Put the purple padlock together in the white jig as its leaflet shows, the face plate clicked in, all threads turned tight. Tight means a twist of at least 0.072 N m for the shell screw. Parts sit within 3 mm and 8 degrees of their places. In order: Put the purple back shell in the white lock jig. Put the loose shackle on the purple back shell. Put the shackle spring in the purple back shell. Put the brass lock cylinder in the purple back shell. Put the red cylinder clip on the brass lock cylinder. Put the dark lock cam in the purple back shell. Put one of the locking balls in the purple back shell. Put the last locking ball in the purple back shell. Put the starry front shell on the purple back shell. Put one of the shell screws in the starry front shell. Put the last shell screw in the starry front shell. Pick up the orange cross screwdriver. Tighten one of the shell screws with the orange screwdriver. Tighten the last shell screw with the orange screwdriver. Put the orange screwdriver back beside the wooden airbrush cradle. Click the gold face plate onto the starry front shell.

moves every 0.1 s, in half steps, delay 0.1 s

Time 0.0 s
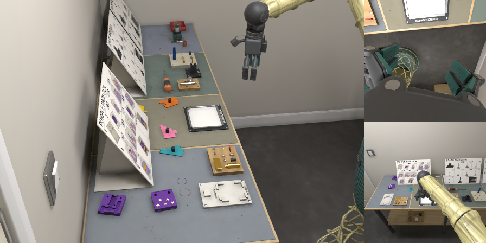C535 R566684598499600500526500597112e669614657

hold
B504500505
B513500518
R494502498 B524501535
R490504497 B534502550
B541502559
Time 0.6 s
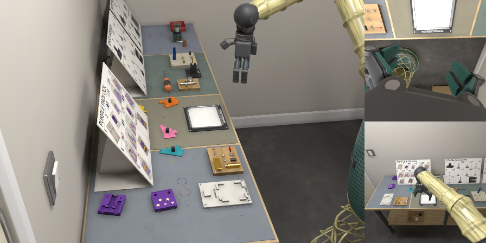C535 R547683586499600500516501599112e644614656

R497500495 B545503563
B545503564
B542502557
B535502547
R506496502 B524501534
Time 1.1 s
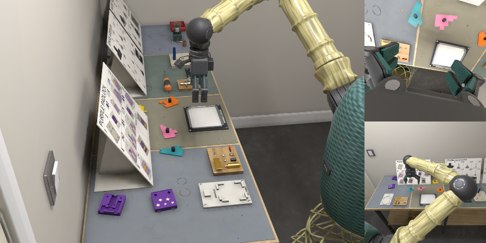C535 R511684557500600500496500600112e597614646

B512500516
R507496504
R507496504
hold
hold
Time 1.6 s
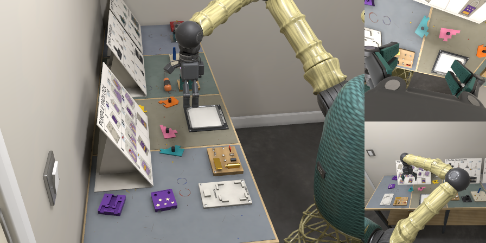C535 R505684550500600500491500600112e582614641

hold
hold
hold
hold
R494502485
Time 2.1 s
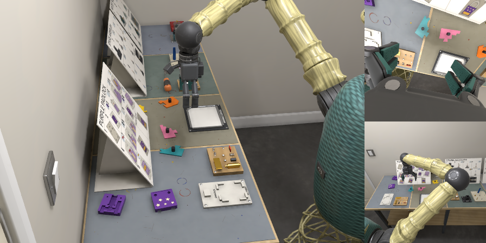C535 R505684550500600500491500600112e582614641

R488508467
R477516436
R466522411500504500500e442476426
R459526394500518500500e432472404
R455528385500532500478e433468388
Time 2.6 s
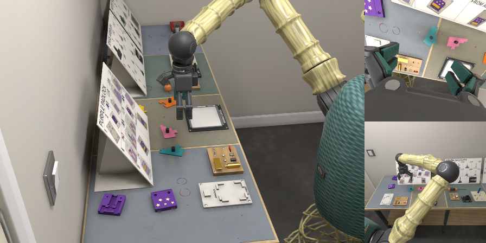C535 R497688532500600500497500600112e569608624

R454528382499550502500e441466378
R454528382499566502500e449468372
R455528387499574502500e457472368
R453528392499576502500e464478366
R452528396499578502500e469486368
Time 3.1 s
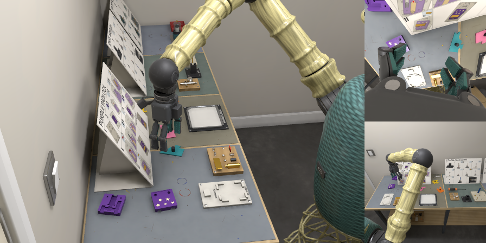C535 R484696501500600501554499584090e555600588

R448530401499578502500e472494371
R445532411499578502500e474502378
R442534418499578504500e474510386
R438536432499578504500
R431540442499576502500
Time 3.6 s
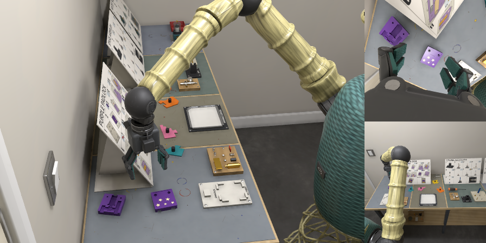C535 R469705478500600501596499526090e547602555

R419546451499566502500e464546410
R414552460499554502500e456560427
R425554473497534501500e458562447
R440548483499514504500e464554467
R465536491499504504500e476536484
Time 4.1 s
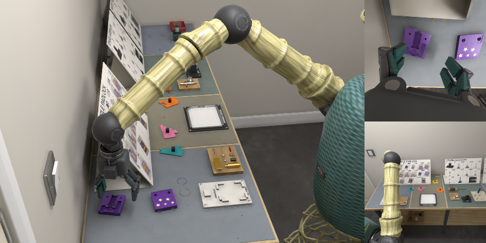C535 R450717468501600500599499486090e537614538

R484526497
R496512501
hold
R499500502
hold
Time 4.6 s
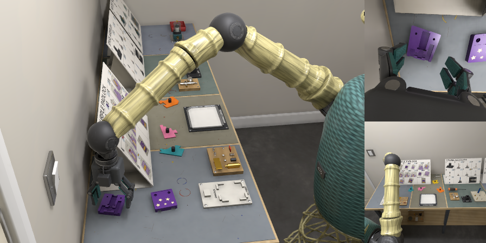C535 R446722468500600500599500485090e534619536

R500500500
hold
R494506504500500500494
R485520514
R484534516500498500500
R491540510
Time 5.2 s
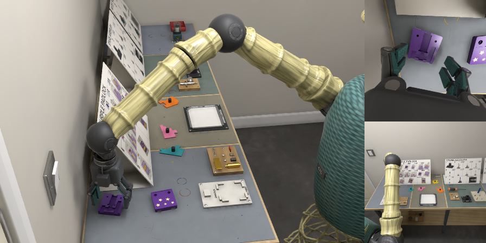C535 R445724469500600500599500485084e533621536

R497530503
R500514500
hold
hold
hold
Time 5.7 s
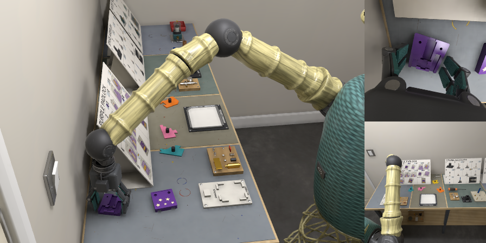C535 R443730471500600500599500486084e531624536

R500500500500500500479
hold
hold
hold
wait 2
R500500500500500500490
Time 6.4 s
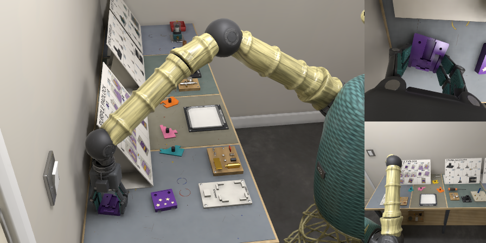C535 R443730471500600500599500486070e531624536

hold
hold
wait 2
R503484499
R509466499e510482509
R527440496500496500500e522462516
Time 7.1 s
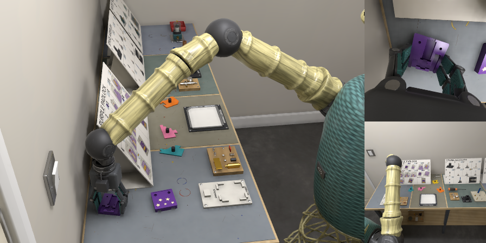C535 R444728470500600500599500486070e532622537

R544424493500490500500e534448517
R557424493500472500500e538446527
R563438493500450500500e530454537
R558456498501438498500e520468542
R552470500501432498500e509482545
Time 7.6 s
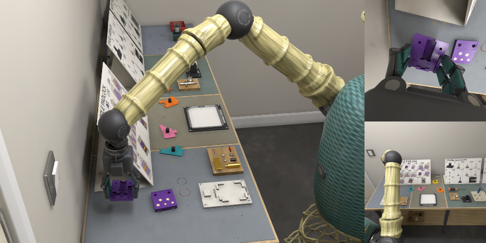C535 R457711469499600500599501514070e540609545

R546480500501430498500e502494547
R539484502501428498500e498500546
R537488504499428497500e494506544
R537492504499426497500e492508544
R537494504500424500500e492510544
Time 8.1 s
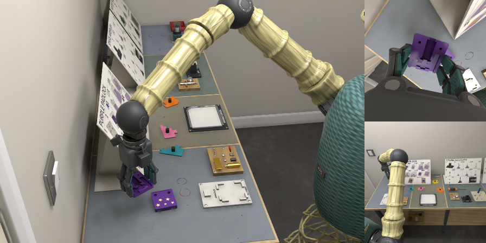C535 R469706469500600500568500573070e540609558

R534494505500424500500e491512541
R536496505501426498500e491514541
R535498507501426498500e491516541
R535498507500424500500e491518541
R535498507500424500500e491518541
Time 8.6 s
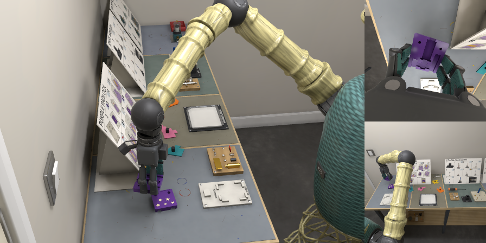C535 R478706470500600500510500600070e539612567

R537498508501426498500e490518539
R537498508501426498500e490520537
R535498507498424499500e492522537
R537498508498424499500e491524535
R535498509500426500500e491522535
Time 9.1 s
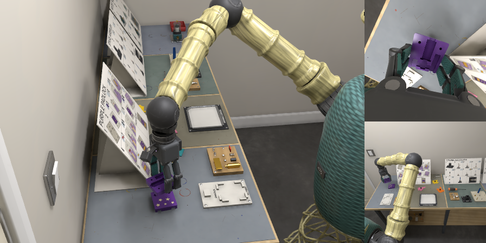C535 R488706473500600500435500576070e536618580

R535498509500426500500e490522530
R537498510501424498500e490524530
R537500510501424498500e491526529
R535498509500426500500e493524529
R535500509500424500500e493524527
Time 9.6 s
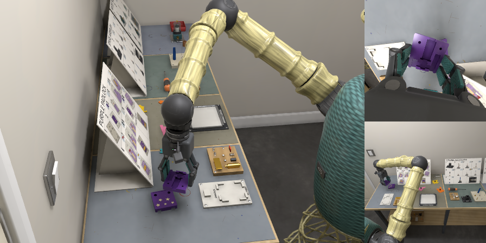C535 R498706475500600500401500515070e534625588

R535498509501424498500e494522525
R535498509501426498500e492526525
R535500509500426500500e492526525
R535500509500424500500e493526523
R535500509499424497500e491528520
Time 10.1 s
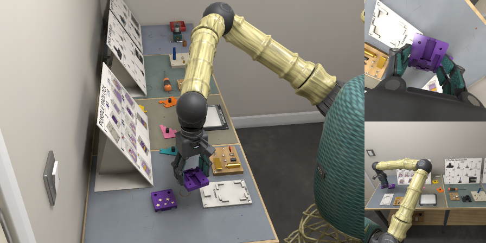C535 R507705478499600500412499452070e532630593

R535502509501426498500e492526518
R535502509500428500500e494522517
R539506509500430500500e494524517
R544510512501430498500e494526519
R551516517501432498500e495526522
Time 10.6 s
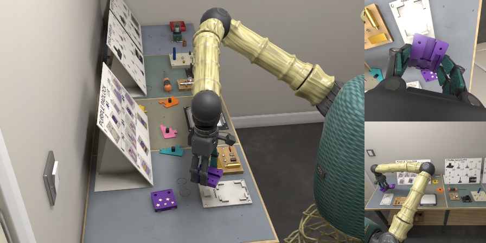C535 R517706480499600500464500407070e530637598

R563530518501442498500e495526522
R572544519498454499500e496526520
R560554515500474500500e493524515
R542554512501492498500e492522506
R522544505e493518502
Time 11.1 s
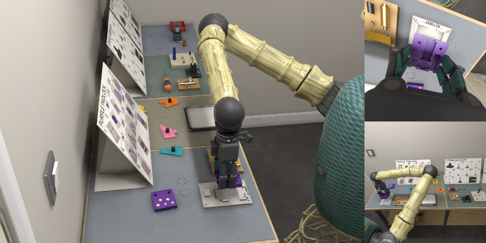C535 R533716485499600500512500401070e529644603

R510528503e494514500
R502512501e496506499
hold
hold
hold
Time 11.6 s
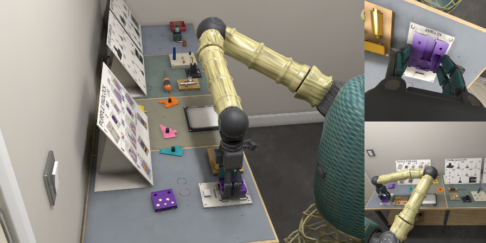C535 R536724486500600500512500401070e528647603

R498510499
R498520499498502499500
R498522499
R500518500
R501510498
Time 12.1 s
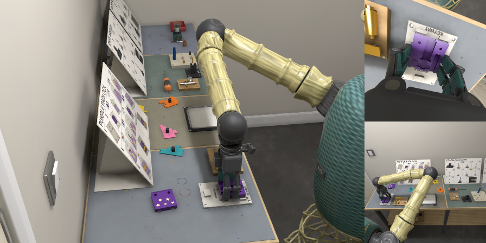C535 R535727486500600499511499401070e527648603

hold
R500500500
hold
R500502500500500500512
hold
hold
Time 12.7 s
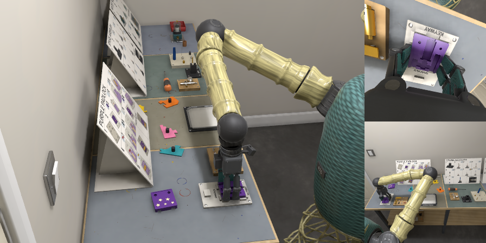C535 R535728486500600500511500401070e527648603

hold
hold
hold
R500484500
R496466505e508492513
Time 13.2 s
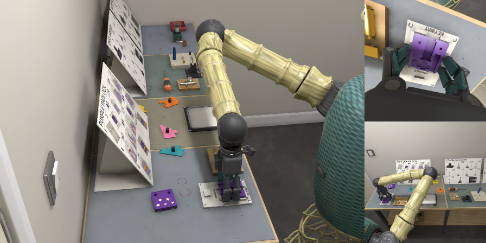C535 R535728486500600499511499401082e527649603

R482446522e519490533
R465432543e531486554
R449430567500504500500e543488575
R439438583500508500483e548498585
R430452593500514500500e549506583
